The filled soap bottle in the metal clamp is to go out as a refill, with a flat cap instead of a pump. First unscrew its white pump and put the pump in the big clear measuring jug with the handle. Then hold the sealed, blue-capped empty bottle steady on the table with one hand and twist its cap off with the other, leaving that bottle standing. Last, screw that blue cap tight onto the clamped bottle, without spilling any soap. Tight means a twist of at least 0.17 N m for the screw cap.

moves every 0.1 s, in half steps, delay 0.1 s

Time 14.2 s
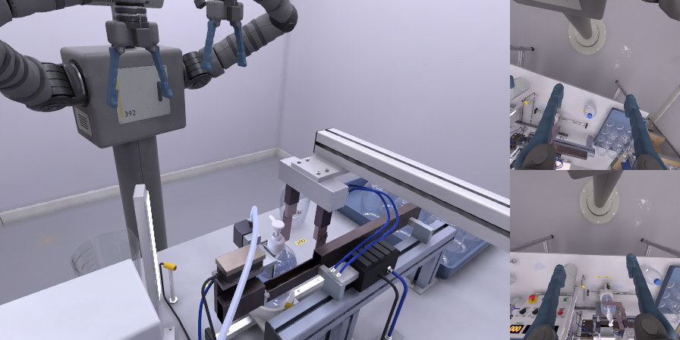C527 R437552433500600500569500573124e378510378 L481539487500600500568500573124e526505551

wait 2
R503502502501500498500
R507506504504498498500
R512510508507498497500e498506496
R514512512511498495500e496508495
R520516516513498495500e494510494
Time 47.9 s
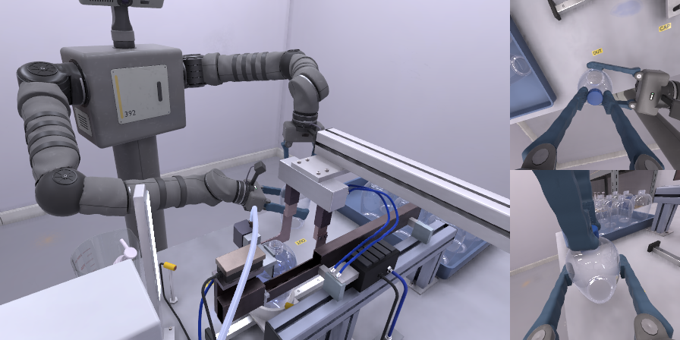C527 R540624442592531524525500403089e409587386 L536607441500600500405500469030e536541524

L500498500500362500500e503528499
L500498500500372500500
L500498500500388500500
L500498500500416500514
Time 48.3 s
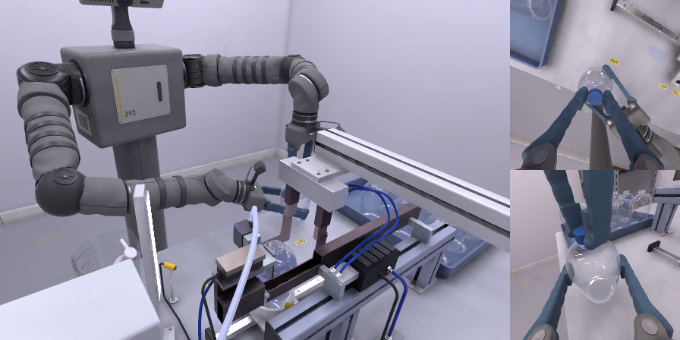C527 R540624442592531524525500403089e409587386 L536607441500600500450500414030e537545524

hold
L500498500500478500500
hold
hold
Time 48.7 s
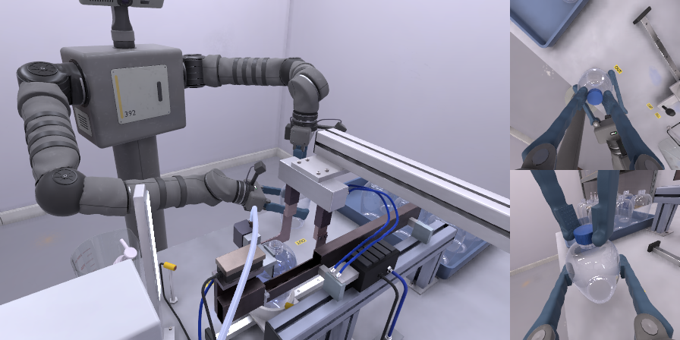C527 R540624442592531524525500403089e409587386 L536606441500600500470500405044e537546524

hold
L500500500500514500500
L500500500500536500500
L501500498498564496500
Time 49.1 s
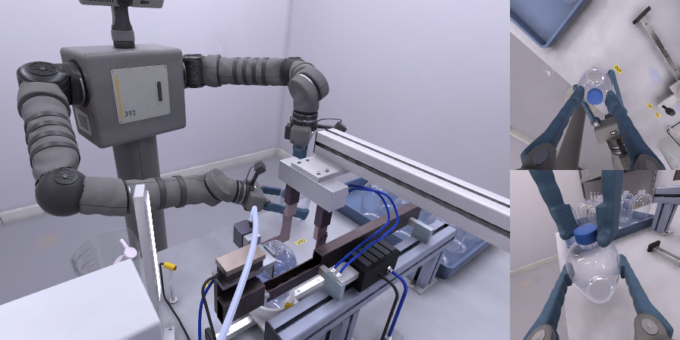C527 R540625442592531524525500403089e409587386 L536606441500600500463500407044e537546524

L501498498492588490500
L502498497483600482500
L502496497474604475500
L502496494460600473500
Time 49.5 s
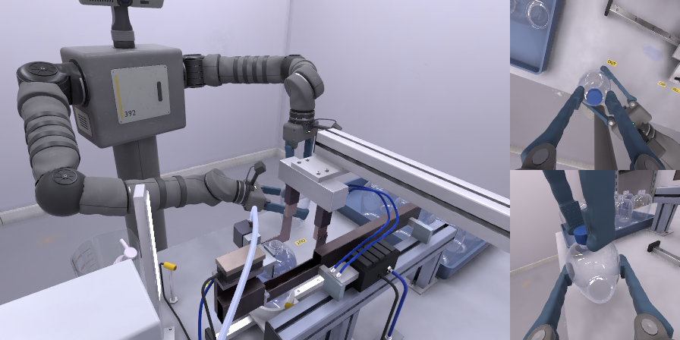C527 R540625442592531524525500403089e409587386 L537606441507599491422500437044e538544530

L500496493452594475500
L498496492445588482500
L498496492439582487500
L496496492434576494500
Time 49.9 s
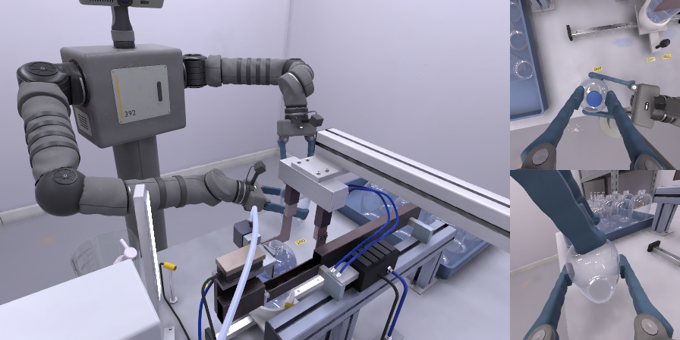C527 R540625442592531524525500403089e409587385 L536605439506591460401499485044e539552548

L494496494430570501500
L494494494428562507500
L494494494424552512500
L497492493420538518500
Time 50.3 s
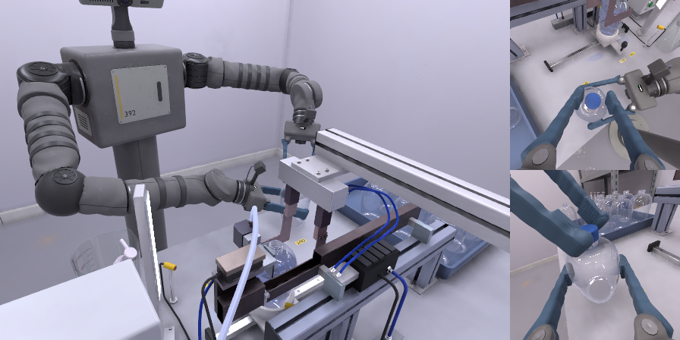C527 R540625442592531524525500403089e409587385 L535605438483570430403499523044e537564566

L502492494417520523500
L506492494420506526500
L508496498429498522500
L510498500447496517500
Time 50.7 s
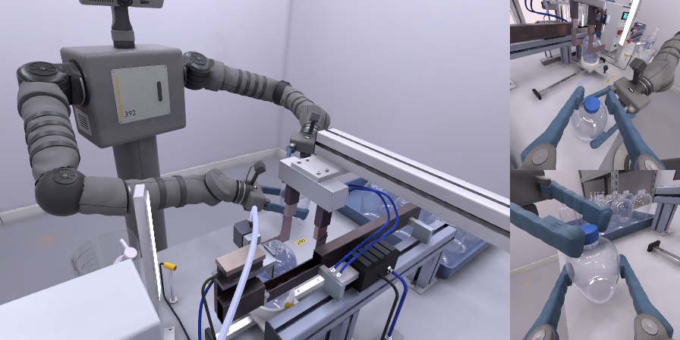C527 R540625442592531524525500403089e409587385 L534604437469532410405500533044e530580575

L507500500468496512500
hold
hold
hold
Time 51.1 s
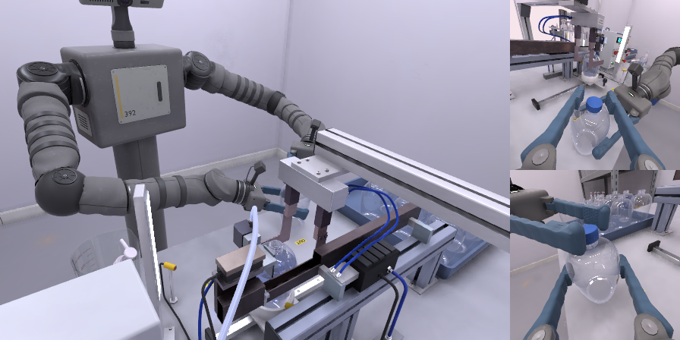C527 R540625442592531524525500403089e409587385 L535603437469518406405500531044e527587577

hold
hold
L503502499500500500460
L503502499500500500460
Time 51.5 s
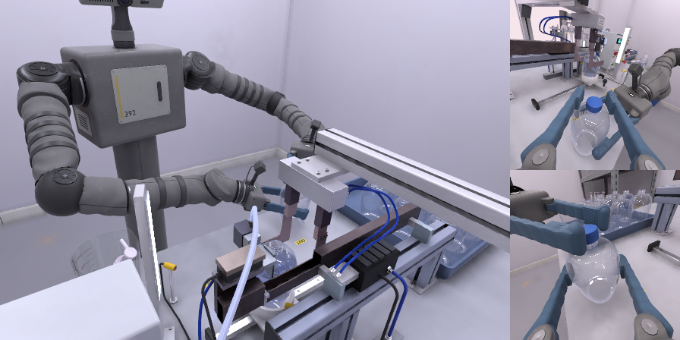C527 R540625442592531524525500403089e409587385 L535604437470517406405500531044e527588577

L501502498500500500460
L500500500
L500500500500500500460
hold
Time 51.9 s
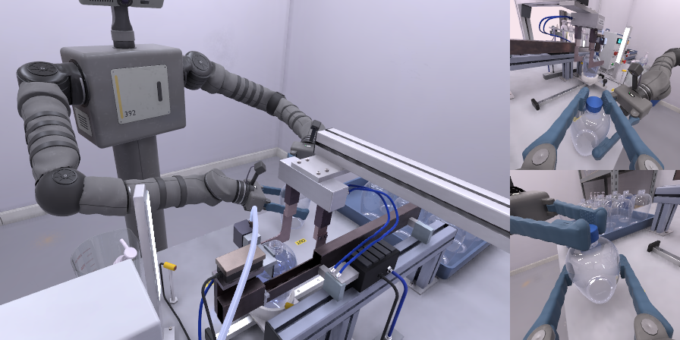C527 R540624442592531524525500403089e409587386 L535604437469517406405500531025e527588576

hold
L503500499500492500500
L503500499500482500500
L506502499500468500500
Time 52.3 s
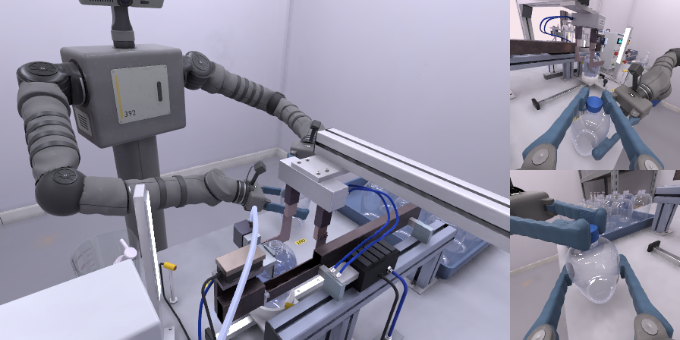C527 R540624442592531524525500403089e409587385 L535604437473517405404500528025e527587578

L506502499500460500500
L506502499502462501500
L504500498500466500500
L503500499500470500500
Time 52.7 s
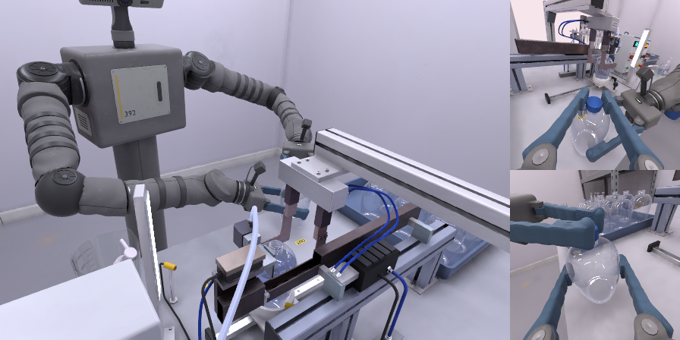C527 R540624442592531524525500403089e409587386 L536604437494518402400500507025e527581582

L503498499499472502500e529412493
L503500502499472502500e526420486
L505500503502478501500e516446487
L503500502e510468492
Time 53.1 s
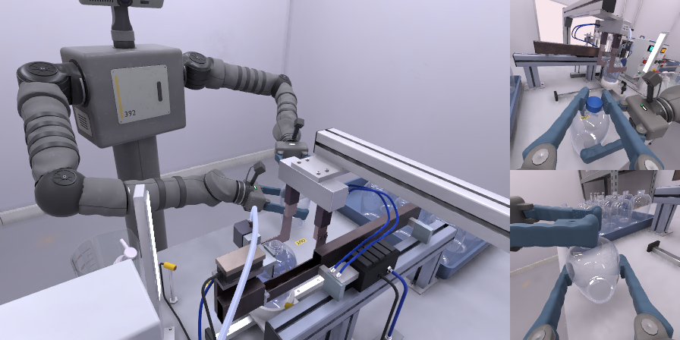C527 R540624442592531524525500403089e409587386 L537603437509517402400500491025e531569581

L503496502e505482496
L502492501500498500500
L500492500
hold
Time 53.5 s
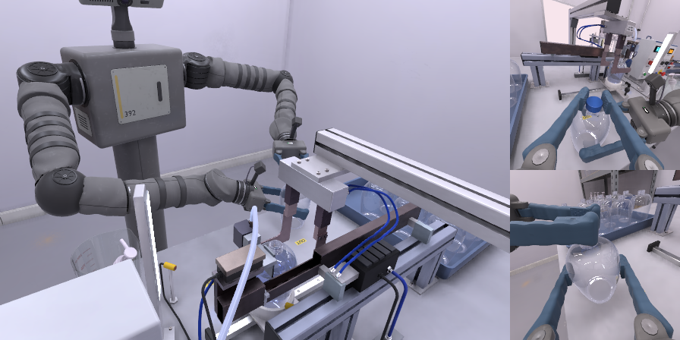C527 R540624442592531524525500403089e409587385 L537602437511517402401500488025e532566580

hold
hold
R500500500
hold
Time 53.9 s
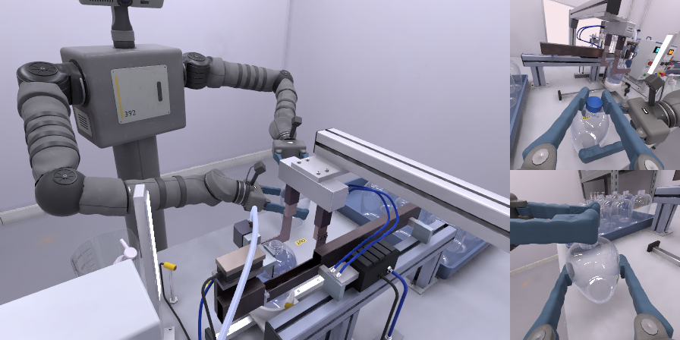C527 R540624442592531524525500403089e409587385 L537602437511517402401500488025e532566580

hold
hold
R500500500500500500535 L500488500
L500478500
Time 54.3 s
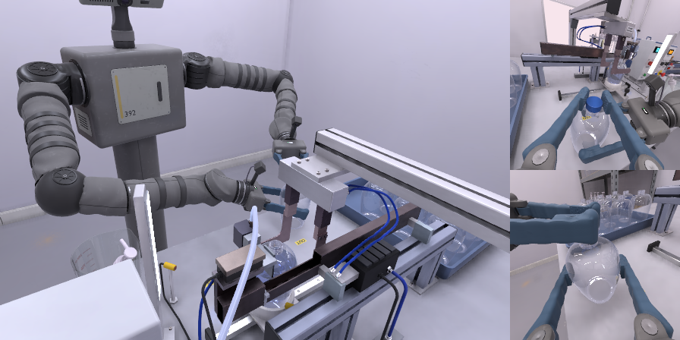C527 R540624442592531524525500403089e409587385 L537602437511517402401500488025e532566580

L502466501
L502464501
L500464500
R496498499 L500464500
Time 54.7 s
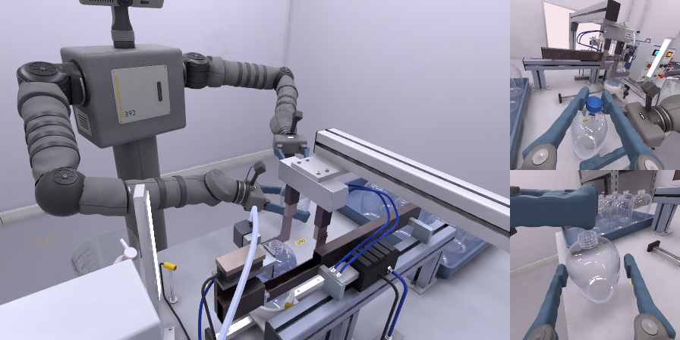C527 R540625442592531524525500403124e409587385 L537596437511517402401500488025e532562581

R476492493 L498464499
R448482487 L498464499
R416470477 L494462494500496500500
R394462472 L491466489500492500500
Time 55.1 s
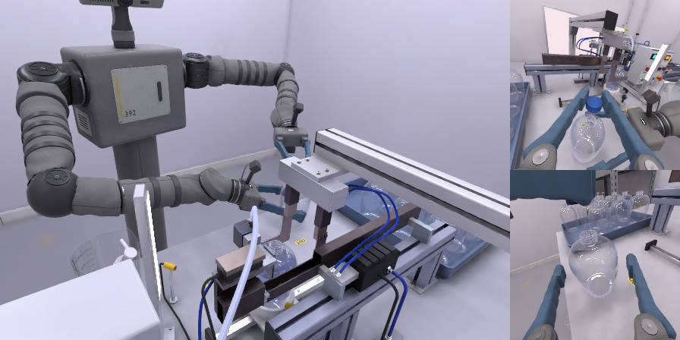C527 R533622440592531524525500403124e403586382 L537591437512517402401500488025e532558581

R378460473500498500500 L483472479500482500500
R370464478500496500500 L474480468500472500500
R364476490500492500500 L465488459500460500500
R360490500500488500500 L458494452502452501500
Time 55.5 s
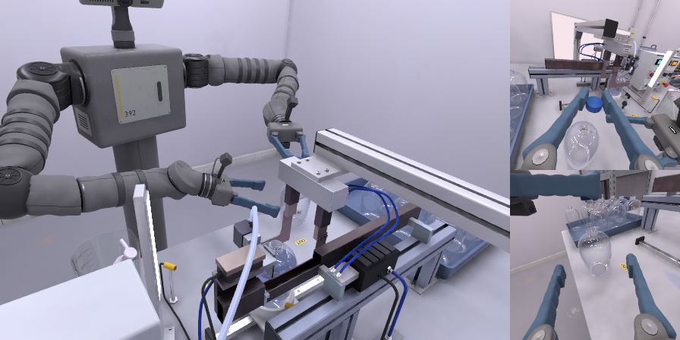C527 R513616436592531525526500403124e386581373 L533586432524517404403500475025e535555573

R359500509502484501500 L454496447502450501500
R358508513502482501500 L452496443501448498500e522528314
R360510507502482501500 L448496434501448498500e506544291
R360512497500484500500 L444494421501448498500e482560273
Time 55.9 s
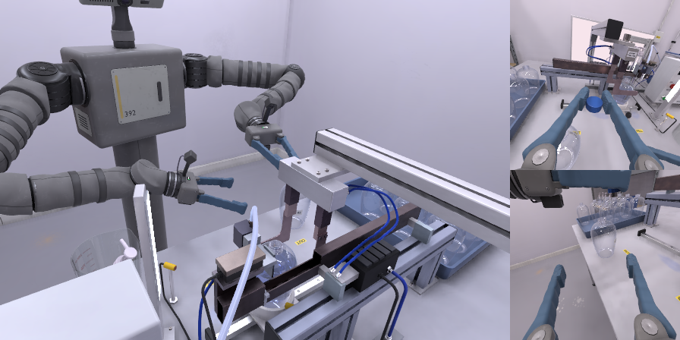C527 R490617438589531532534500406124e365579370 L526586423549518415413500450025e539558547

R363510482500486500500 L443494406500450500500e456576268
R363510470500488500500 L441494395498454499500e432582275
R367510458500488500500 L442494386498458499500e412576294
R368510449 L445496381498464499500
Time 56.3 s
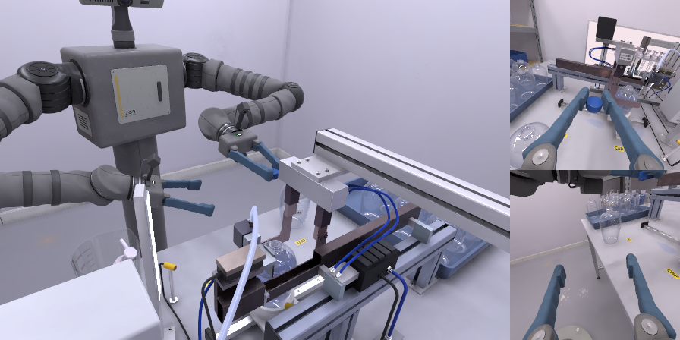C527 R468618434587531538540499408124e341573372 L517585407570518430429500429025e531569511

R372512443502492501500 L449498376500470500500
R379510443502492501500 L454500375499474502500
R397510449 L465498377499476502500
R419508460500494500500 L477500381499478502500
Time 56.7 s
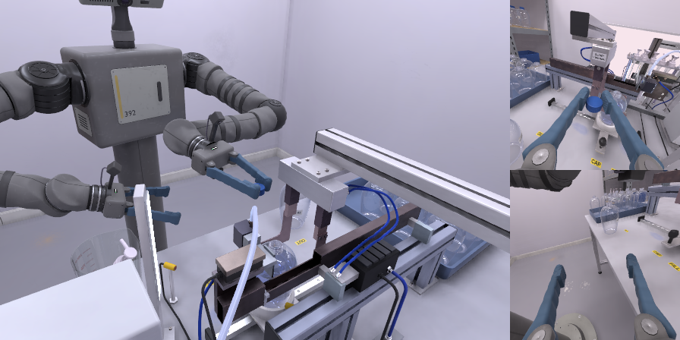C527 R449620425586531541543500410124e319565380 L509585387580518443442501419025e513575486

R449504475 L498500392498482499500
L519500404498488499500
L542502417497492501500e455454453
R498502499 L554500428499494502500
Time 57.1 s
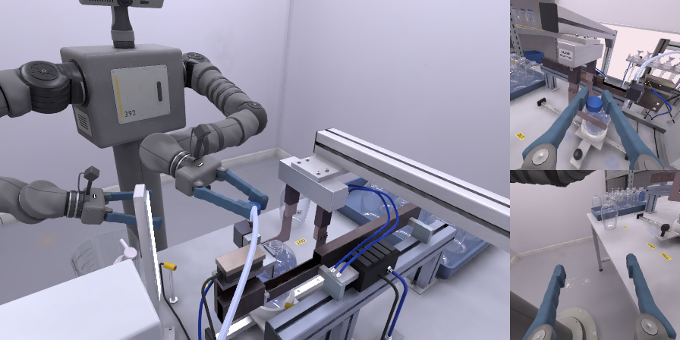C527 R442620422585531542545500411124e313562383 L511585371585517451450501413025e500571473

L558502435499496502500
L553500447499496502500
L539500464
hold
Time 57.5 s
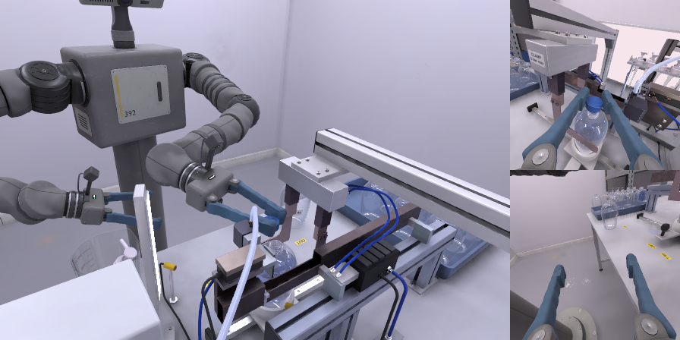C527 R442620422585531542545500411124e313562383 L519585362587517454453500412025e495566468

hold
hold
hold
hold
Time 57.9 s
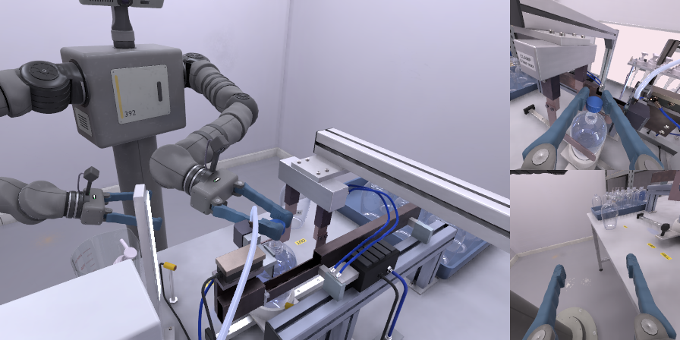C527 R442620422585531542545500411124e313562383 L520585361587517453453500412025e495565468

L503504499
L503508499
L501512498
L501514498
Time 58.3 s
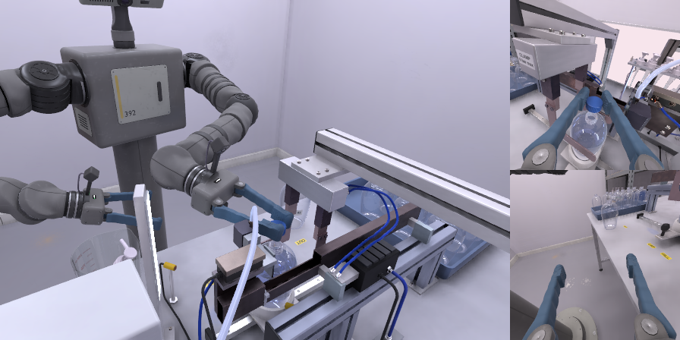C527 R442620422585531542545500411124e313562383 L520586361587517453453500412025e495566468

L501516498
L503516499
L501516498
L501516498
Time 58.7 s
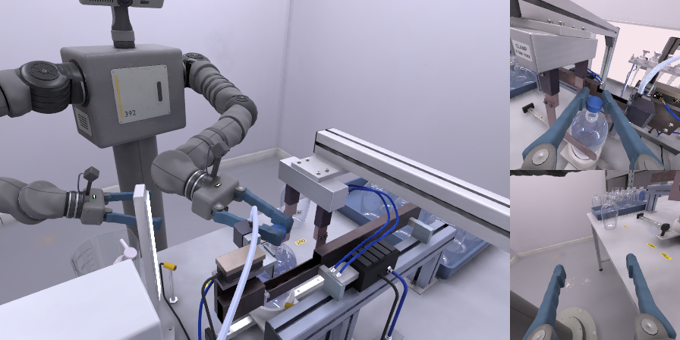C527 R442620422585531542545500411124e313562383 L520588360587517453453500412025e494567468

L501516498
L502516501
L502514501
L500514500
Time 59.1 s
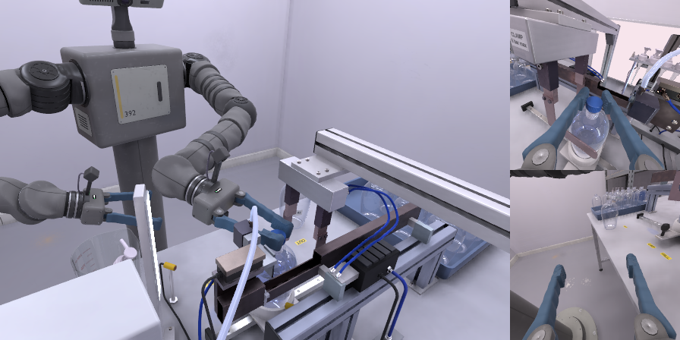C527 R442620422585531542545500411124e313562383 L521591360587517453453500412025e494568468

L500512500
L498512499
L500512500
L500514500
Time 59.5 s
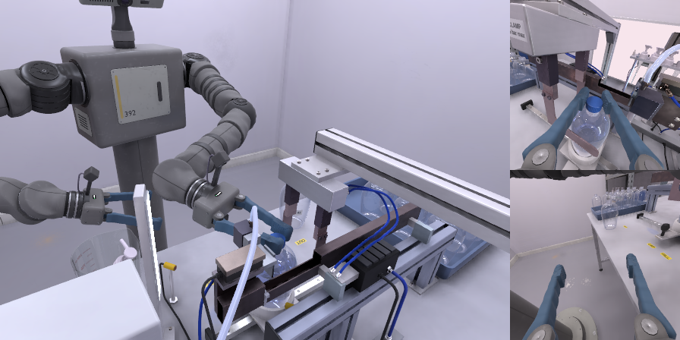C527 R442620422585531542545500411124e313562383 L521593360587517453453500412025e493569468

L500514500
L500510500
hold
L500500500
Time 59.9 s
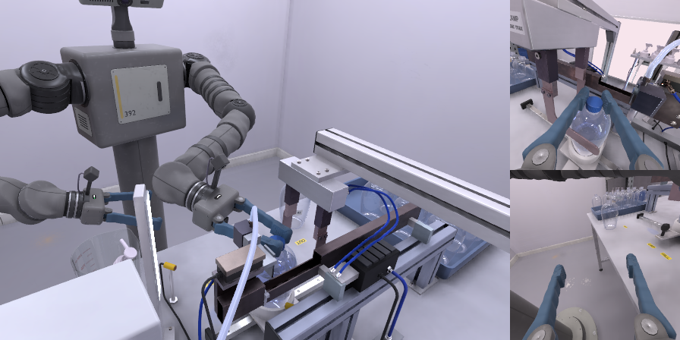C527 R442620422585531542545500411124e313562383 L520594360587517453453500412025e493570468

hold
hold
hold
hold
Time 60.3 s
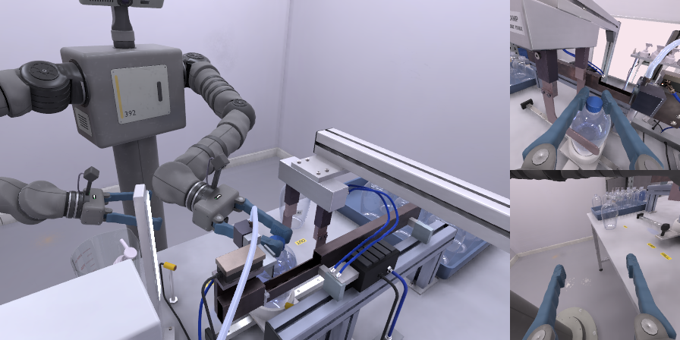C527 R442620422585531542545500411124e313562383 L520594360587517453453500412025e493570468

hold
L501500498499514502500
L499500497499528502500
L499500494498546503500
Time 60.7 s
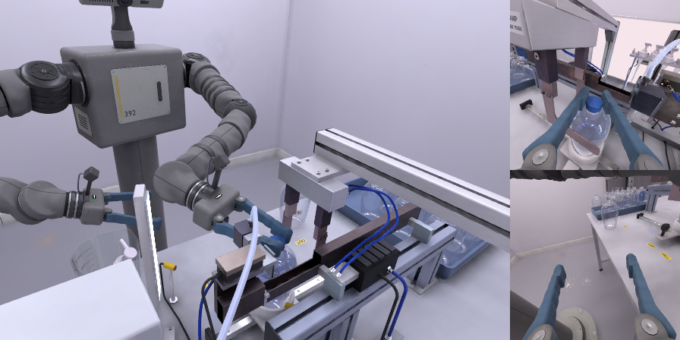C527 R442620422585531543545500411124e313562383 L520594360584517448447500415025e497569470

L497500493499558502500
L494500494499566502500
L494500494499568502500
L495500497499560502500
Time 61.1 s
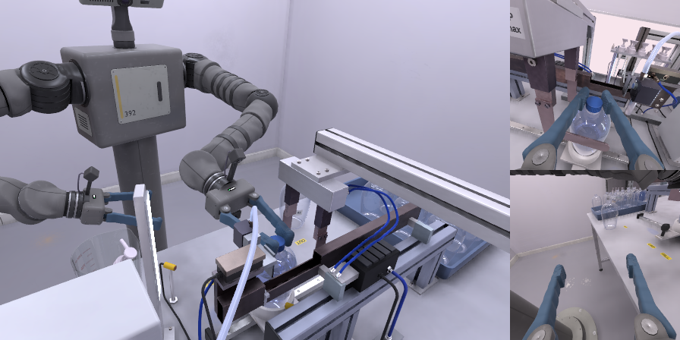C527 R442620422585531543545500411124e313562383 L519594359561517423422499438025e514563483

L495500497500550500515
L497500501500532500500
hold
hold
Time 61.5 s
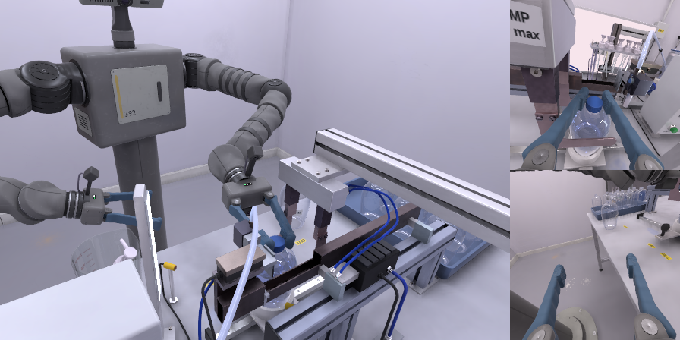C527 R442620422585531542545500411124e313562383 L519594359543517411410499456040e521558491

L498500499502500501500
L501502498500486500500e485500480
L504504501500470500500
L503506502500450500500
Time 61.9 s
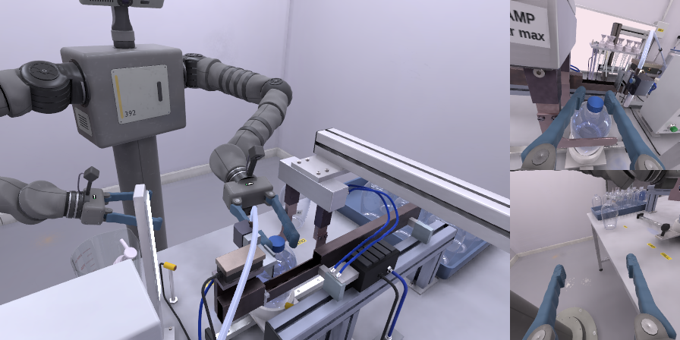C527 R442620422585531543545500411124e313562383 L519594359547517414412499452040e519558489

L508506506500434500500
L507506507502424501500
L506506509503422499500
L503504509503428499500
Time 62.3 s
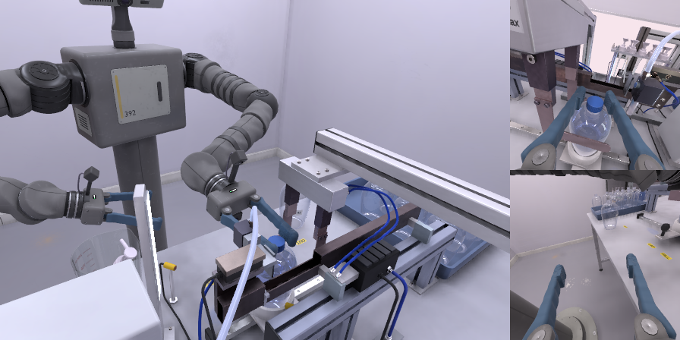C527 R442620422585531542545500411124e313562383 L521595359576518437436499423040e504567475

L500504510501440498460
L499502509500460500500
hold
hold
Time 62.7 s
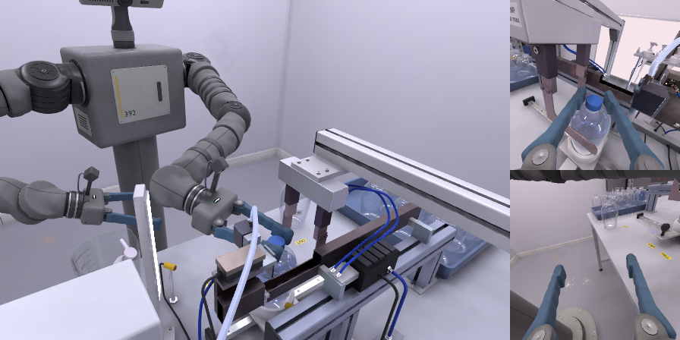C527 R442620422585531543545500411124e313562383 L521595361589518459459500409024e488571466

hold
hold
L499502502500502500500
L498502499500510500500
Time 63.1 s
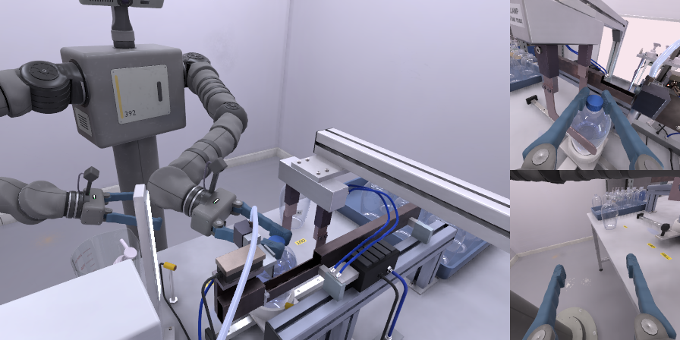C527 R442620422585531542545500411124e313562383 L521595361590518460459499409024e488572465

L497502498500524500500
L496500495500538500500e587480549
L496500495500550500500e604468563
L494502494500556500500e606458572
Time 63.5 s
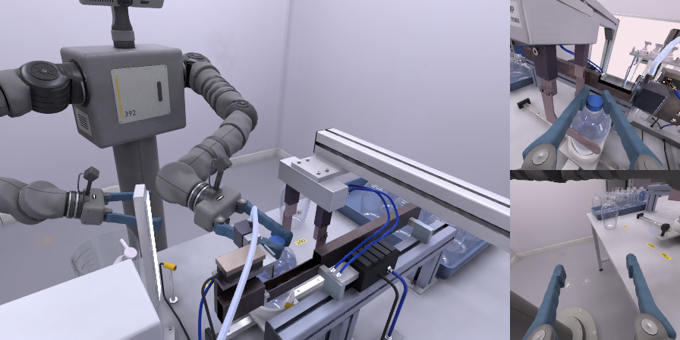C527 R442620422585531543545500411124e313562383 L521595360582518445444499417024e499569472

L493502496500560500500e601454575
L493502496500560500500e591452576
L492502497500558500500e579452573
L494502498500552500500
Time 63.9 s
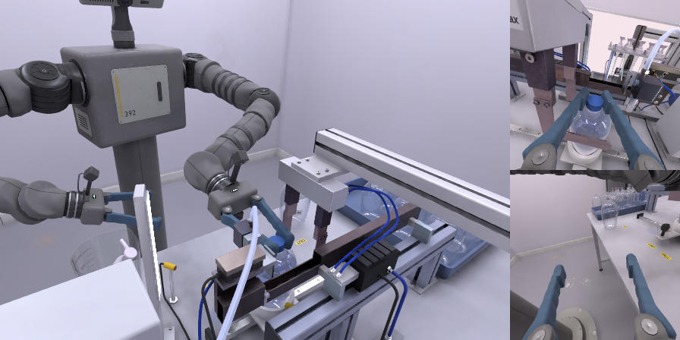C527 R442620422585531542545500411124e313562383 L520595359559518421420499440024e514562483

L496502499500544500516
L496502502500528500500
hold
hold
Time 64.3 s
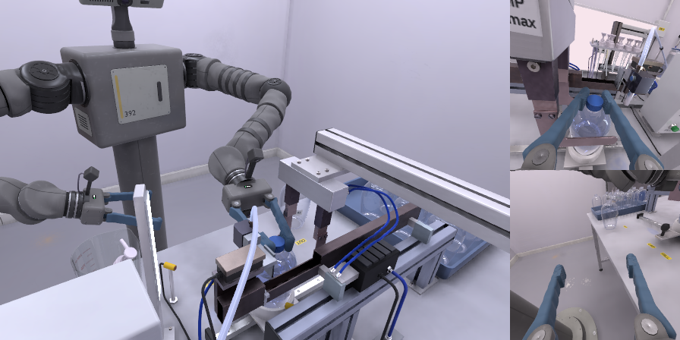C527 R442620422585531542545500411124e313562383 L519595358543518412410499456024e520558489

hold
hold
L501500498500498500500
L503498499500486500500
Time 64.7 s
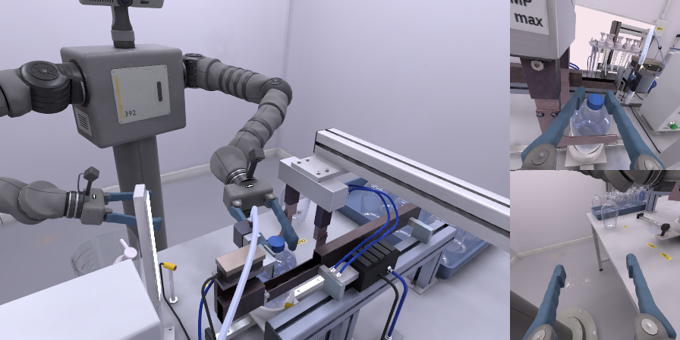C527 R442620422585531543545500411124e313562383 L519595359543518411410499456040e521558490

L504498501500470500500
L506498502500450500500
L507500504501436498500
L506502506501426498500
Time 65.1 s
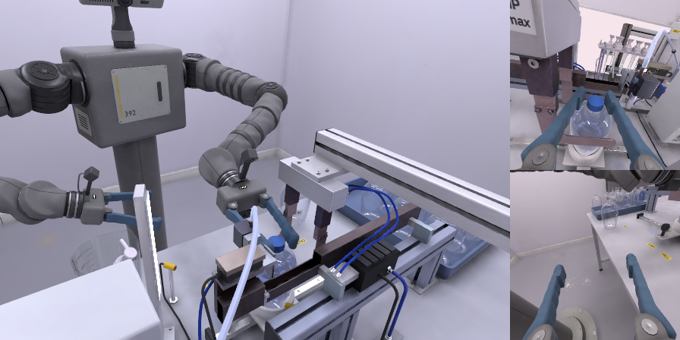C527 R442620422585531542545500411124e313562383 L520595359561518423421499438040e514562483

L504500508501422498500
L503500509500428500500
L500502510500440500460
L500502510500460500500
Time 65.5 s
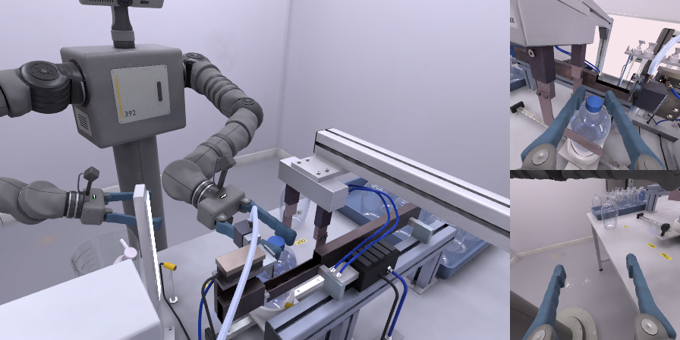C527 R442620422585531542545500411124e313562383 L521595360586518452451499413040e494571469

hold
L499500504
hold
hold
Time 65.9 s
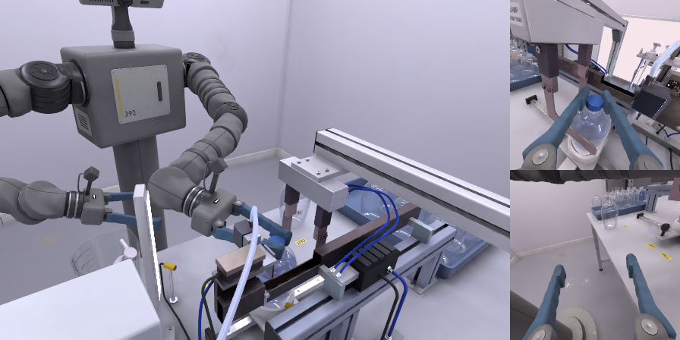C527 R442620422585531543545500411124e313562383 L521595360590518460459499409024e487572465

L499500502500502500500
L498500499501512498500e530490513
L497500498501524498500
L495500497500538500500
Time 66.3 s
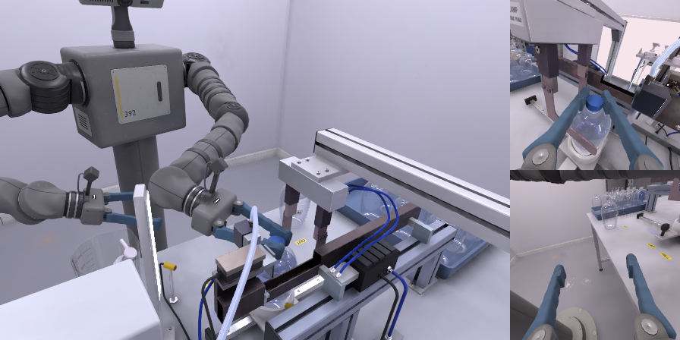C527 R442620422585531543545500411124e313562383 L521595360588518456455499411024e491571467

L495500497500548500500
L493500496501556498500
L493500496501560498500
L492500497501560498500
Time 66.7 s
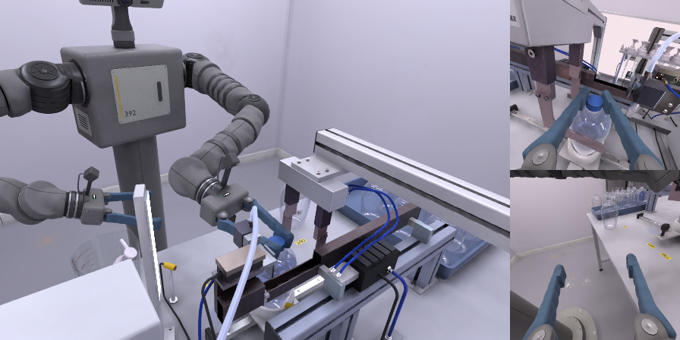C527 R442620422585531542545500411124e313562383 L520595359571518432431499427024e507566477

L492500497500558500500
L493500500500552500500e563454564
L494500501501544498500
L496500502501528498500
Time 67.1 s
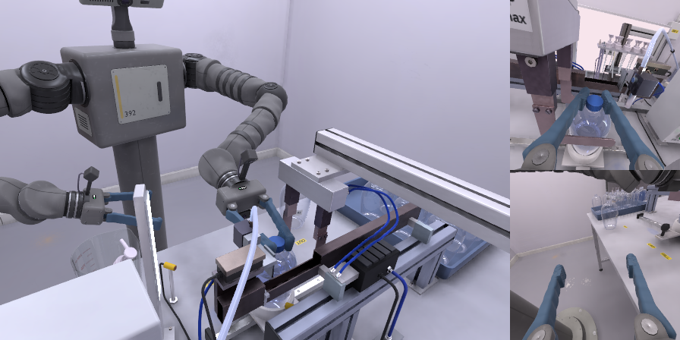C527 R442620422585531542545500411124e313562383 L519595358548517414413499451024e519559488

hold
hold
hold
hold
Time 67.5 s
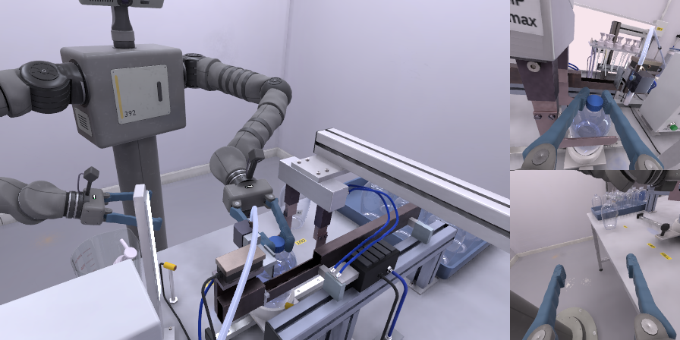C527 R442620422585531542545500411124e313562383 L519595358543517411410499457024e520557490

L500500500500500500500
hold
hold
hold
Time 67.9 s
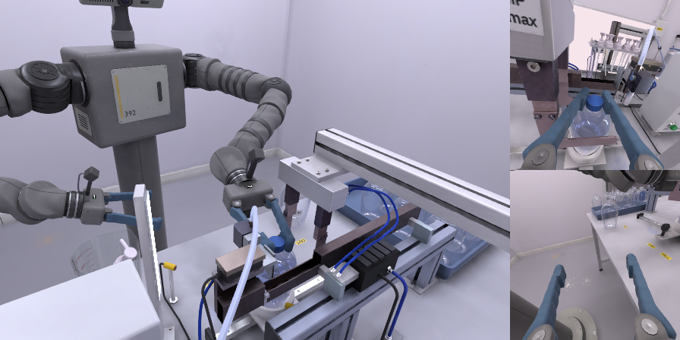C527 R442620422585531543545500411124e313562383 L519595358543517411410499457024e520557490

L500500500500500500516
hold
hold
hold
